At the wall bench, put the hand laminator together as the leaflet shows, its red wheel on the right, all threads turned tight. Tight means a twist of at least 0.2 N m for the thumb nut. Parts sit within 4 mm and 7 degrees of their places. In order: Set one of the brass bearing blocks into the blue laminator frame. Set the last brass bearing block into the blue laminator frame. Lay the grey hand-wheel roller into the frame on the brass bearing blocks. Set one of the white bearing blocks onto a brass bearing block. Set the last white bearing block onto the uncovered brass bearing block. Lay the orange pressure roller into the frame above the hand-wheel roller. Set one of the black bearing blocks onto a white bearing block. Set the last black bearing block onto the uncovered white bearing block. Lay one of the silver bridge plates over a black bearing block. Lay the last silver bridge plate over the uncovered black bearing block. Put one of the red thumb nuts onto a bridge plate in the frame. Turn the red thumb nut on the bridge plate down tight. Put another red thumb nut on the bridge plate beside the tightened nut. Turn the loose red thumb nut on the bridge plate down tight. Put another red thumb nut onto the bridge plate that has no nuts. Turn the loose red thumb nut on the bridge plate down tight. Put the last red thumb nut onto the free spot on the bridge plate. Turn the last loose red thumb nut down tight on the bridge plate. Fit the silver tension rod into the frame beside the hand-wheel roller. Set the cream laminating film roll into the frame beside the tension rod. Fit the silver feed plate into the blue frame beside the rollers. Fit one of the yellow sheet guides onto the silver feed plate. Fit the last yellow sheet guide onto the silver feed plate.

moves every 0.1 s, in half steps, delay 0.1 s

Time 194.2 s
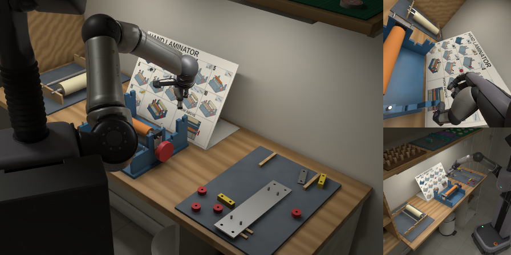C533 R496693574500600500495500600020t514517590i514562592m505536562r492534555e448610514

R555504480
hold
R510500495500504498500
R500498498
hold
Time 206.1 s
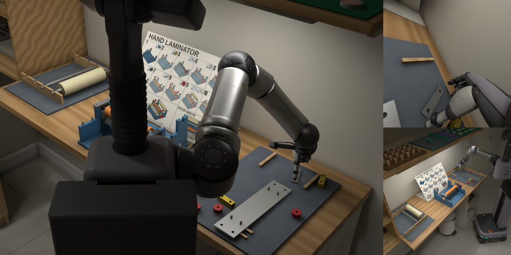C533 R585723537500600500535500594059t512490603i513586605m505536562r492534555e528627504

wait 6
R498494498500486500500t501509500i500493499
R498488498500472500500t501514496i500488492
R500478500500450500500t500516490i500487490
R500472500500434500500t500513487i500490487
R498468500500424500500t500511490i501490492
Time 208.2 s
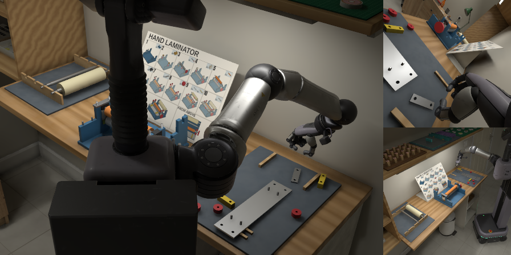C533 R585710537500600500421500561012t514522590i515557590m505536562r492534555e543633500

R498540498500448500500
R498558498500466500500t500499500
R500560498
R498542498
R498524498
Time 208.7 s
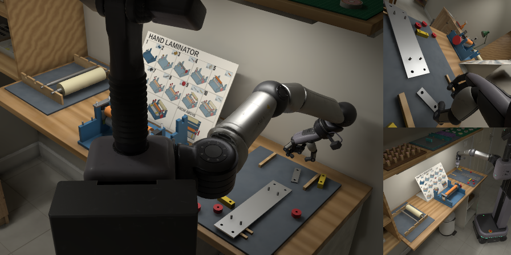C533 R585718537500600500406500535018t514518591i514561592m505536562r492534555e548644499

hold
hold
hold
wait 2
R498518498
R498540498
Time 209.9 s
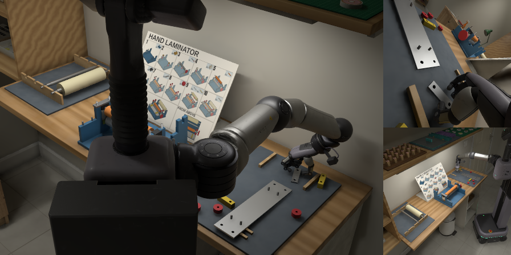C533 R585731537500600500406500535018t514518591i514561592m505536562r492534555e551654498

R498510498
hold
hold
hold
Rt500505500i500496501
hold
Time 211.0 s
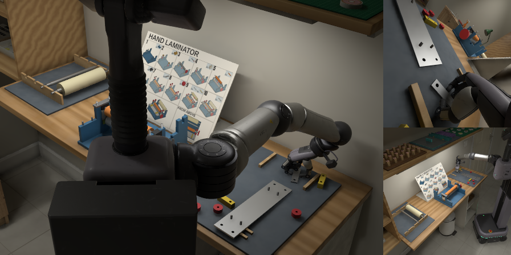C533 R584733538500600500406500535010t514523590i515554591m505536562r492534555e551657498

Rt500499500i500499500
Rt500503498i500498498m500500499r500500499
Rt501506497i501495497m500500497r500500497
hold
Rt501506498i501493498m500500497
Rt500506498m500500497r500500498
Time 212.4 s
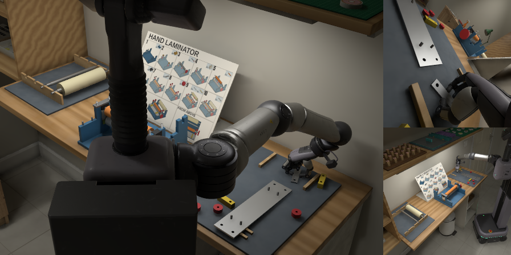C533 R585733537500600500406500535008t515524590i515553591m505536554r492532550e551657498

Rr500499501
Rr500499501
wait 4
R498494498
R498484498
R498464498
R498442496
R501410486500504500500
R506386471500508500500
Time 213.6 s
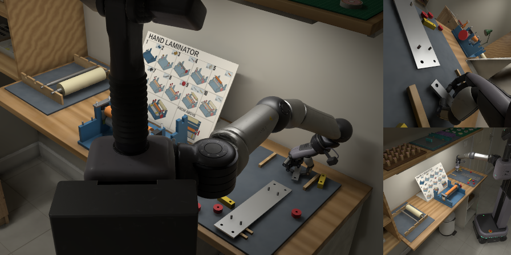C533 R585729537500600500406500535008t514524590i515553591m505536554r492531550e550653499

R512372449500516500500
R518372426500522500500
R521378412500526500500
R523388408500528500500
R520408418500524500500e494422472
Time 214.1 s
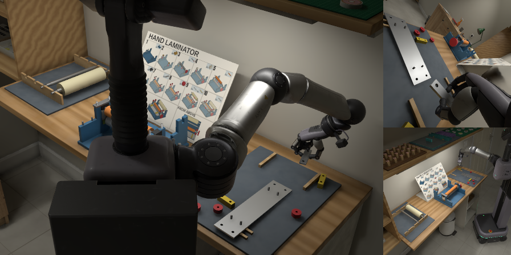C533 R587707528500600500410500544008t514524590i515553591m505536554r492531550e546633498

R513432437500518500500e496444476
R507458461e501468484
R502478480498506500500e501486492
hold
hold
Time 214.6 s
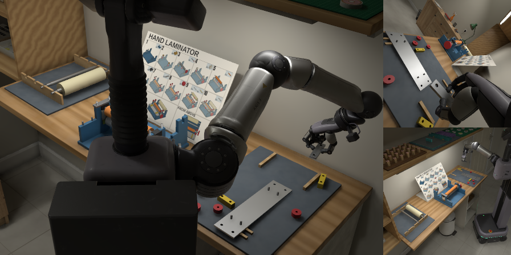C533 R590694516500600501416500554008t514524590i515553591m505536554r492531550e545622494

hold
hold
B503504501
B507510504
B513519507
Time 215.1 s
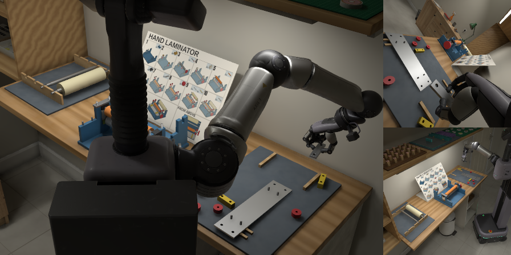C533 R590694517500600500416500555008t514524590i515553591m505536554r492531550e544622495

B518526510
B523534513
B527540515
B531546517
B534551519
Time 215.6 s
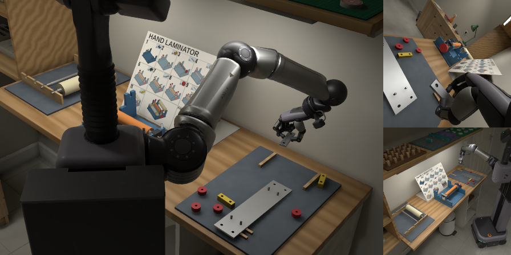C533 R568694532500600500414500551008t514524590i515553591m505536554r492531550e526622506

B537555521
R496498500 B539558522
B540560523
B541561523
B541561523
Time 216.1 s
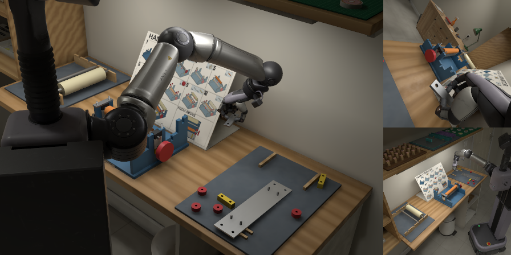C533 R529694557500600500410500544008t514524590i515553591m505536554r492531550e490622527

B540560522
B539559522
B537556521
B535551520
B531546518
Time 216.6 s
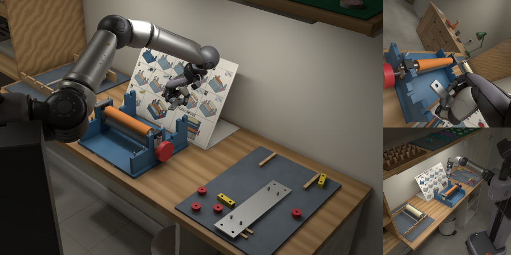C533 R486694579500600500407500537008t514524590i515553591m505536554r492531550e450622546

B527540515
B523534512
B519527510
B513520508
B508512505
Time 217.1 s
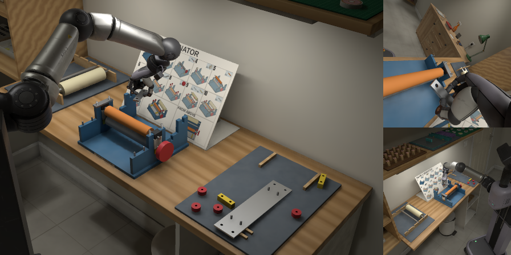C533 R460694590500600500405500533008t514524590i515553591m505536554r492531550e423622557

hold
hold
hold
hold
hold
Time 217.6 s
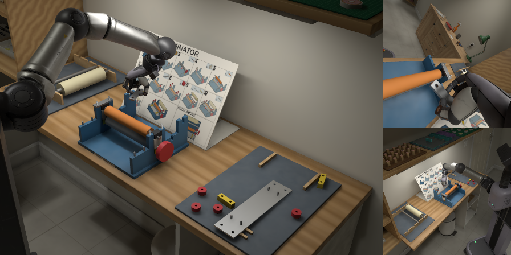C533 R458694591500600500405500532008t514524590i515553591m505536554r492531550e419622559

hold
hold
hold
R508492479500506500500
R519484456500514500500
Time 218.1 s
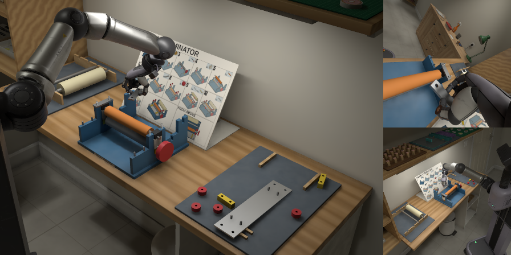C533 R457694591500600500405500532008t514524590i515553591m505536554r492531550e419622558

R536472421500524500500
R550464394500532500500
R562458373500538500500
R566458365500542500500
R564472369500542500500
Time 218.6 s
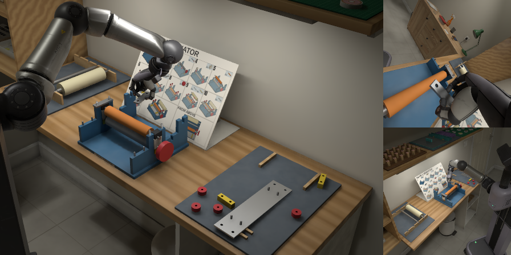C533 R466688575500600500413500549008t514524590i515553591m505536554r492531550e421617555

R557492381500538500500
R541524411500528500500
R525552440500518500500
R514568469
R505566486
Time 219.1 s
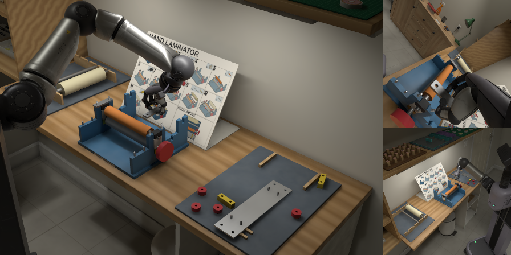C533 R475691555499600501425499566008t514524590i515553591m505536554r492531550e428615550

R500546496
R498524498
hold
hold
hold
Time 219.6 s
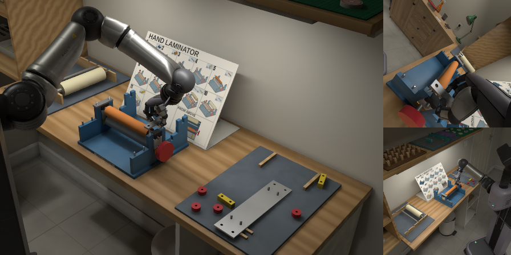C533 R476698554500600500425499567008t514524590i515553591m505536554r492531550e432618550

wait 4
R498498500
hold
hold
R498504500498500498500
R500508502
R500510502
R500508500
R500508498
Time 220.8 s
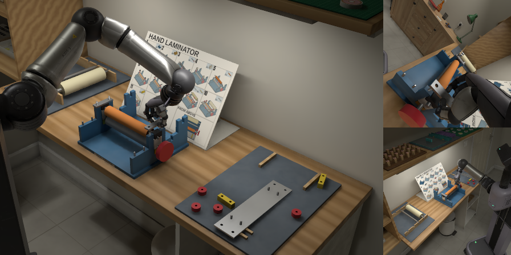C533 R476700555500600499425501567008t514524590i515553591m505536554r492531550e432619551

R498506498
R498506500
R498506500
hold
hold
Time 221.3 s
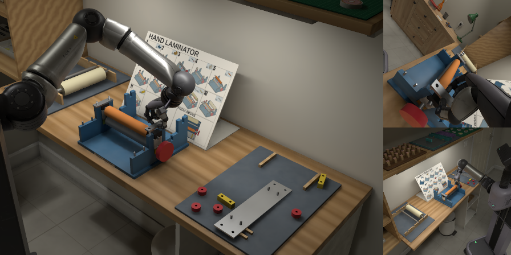C533 R476701555500600499425501567008t514524590i515553591m505536554r492531550e433620551

hold
hold
R496504500
R496512498e510502495
R498518500
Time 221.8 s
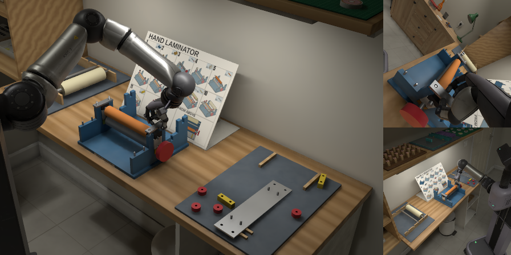C533 R476702555500600499425501567008t514524590i515552591m505536554r492531550e433620551

R498520500
R498514500
hold
hold
hold
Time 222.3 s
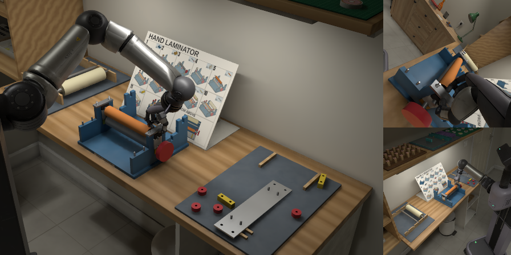C533 R476705555500600499425501567008t514524590i515552591m505536554r492531550e434621550

hold
Rt500503499i501497499
Rt500499500i500499500
Rt500498500i500502500
Rt500497500i500503500
Rt499496500i499504500
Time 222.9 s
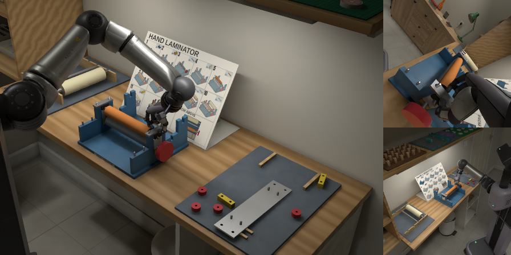C533 R476705555500600499425501567009t514523591i515553592m505536554r492531550e434621550

Rt499493501i499507500m500500502r500501501
Rt499496500i499506500m500500505r500502503
Rm500500505
Rm500500505r500501503
Rm500500504r500501503
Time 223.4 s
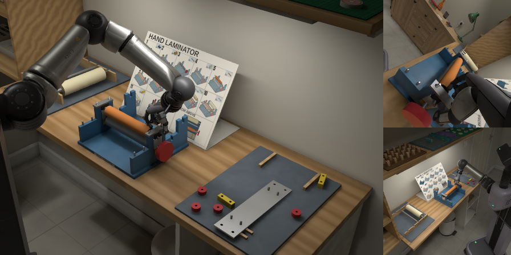C533 R476705555500600499425501567019t513517591i514561592m505536558r492533553e434621550

hold
hold
hold
R498496500
hold
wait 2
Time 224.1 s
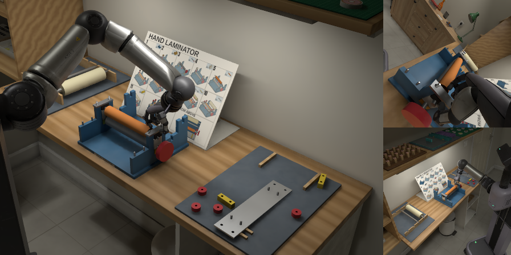C533 R476705555500600499425501567019t513517591i514561592m505536562r492534556e434621550

R498486498
R498474498
R498462498
R496462500
R498472500
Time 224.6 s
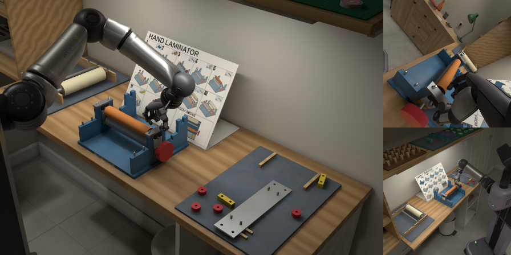C533 R476701555500600499425501567019t513517591i514561592m505536562r492534556e433620550

hold
R498492498
hold
hold
hold
Ri500501500
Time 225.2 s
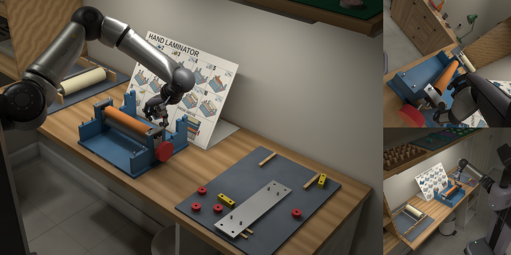C533 R476698555500600499425501567019t513517591i514561592m505536562r492534556e432618550

Rt501498503i500504504m500500504
Rt501492510i501512511m499505519
Rt501481513i501521512m499524537
Rt501476509i503522507m500544537
Rt499480504i505512503m501547524
Ri505506500m501534507
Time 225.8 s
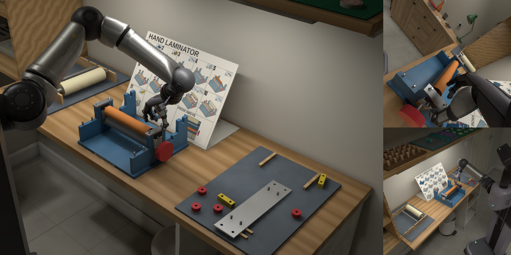C533 R476698555500600499425501567056t514500604i515583604m504555598r492534556e432618550

Rt498496499i503502500m501516500
hold
Rm500502500
hold
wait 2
R498478500t500512502i500492501m500494500
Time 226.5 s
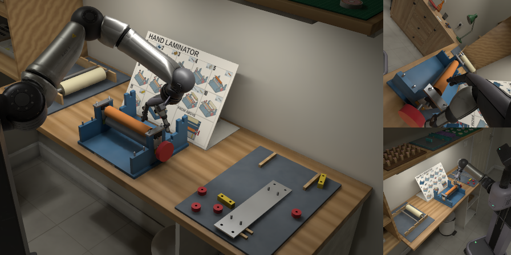C533 R476698555500600499425501567081t512490603i519589604m505589605r492534556e432618550

R502462496500502500500t500518502i500486501m500488500
R520458474500518500500i501487500m500488500
R542470449502536500500t500512500i501489500m500488500
R568492420502558500500t500510500i500488500m500488500
R585510401502570500500t500504500i500495500m500488500
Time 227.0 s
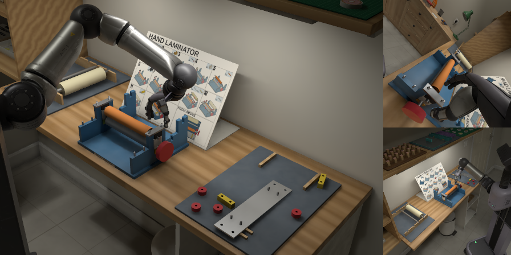C533 R480693551500600500433501574053t512508605i520573605m505575605r492534556e432616549

R594522390500578500500t500504500i500495500m500495500
R595526386500582500500t500499500i500499500
R595528386500584500500t501509499i500494500m500497499r500500499e578534446
R594532388500582498500t500502500i500498500m500497500r499500500
R586540395500576498500t501511498i500494499m500494499r500500499
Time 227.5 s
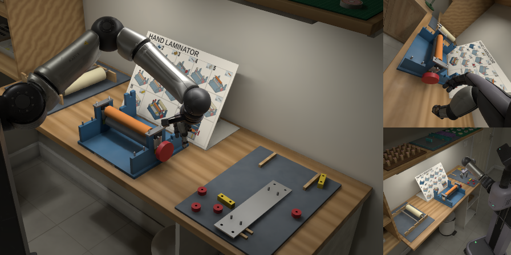C533 R498697530499600500479500598037t513515605i520564605m505566605r492534555e446621541

R575550408500566498500t500497500i500501500m500500501r500500501
R557562431500550500500t500497500m500501500
R539572455500534500500
R520572476
R507564489498510498500
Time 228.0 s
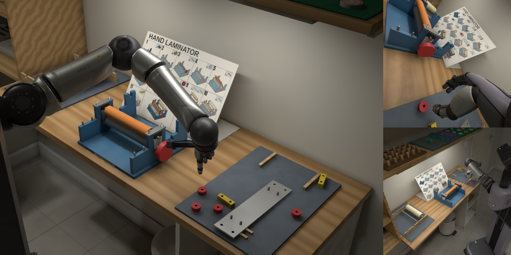C533 R511708515499600501517500599037t513515604i520564605m505565605r492534556e458630532

R500542496
hold
hold
hold
hold
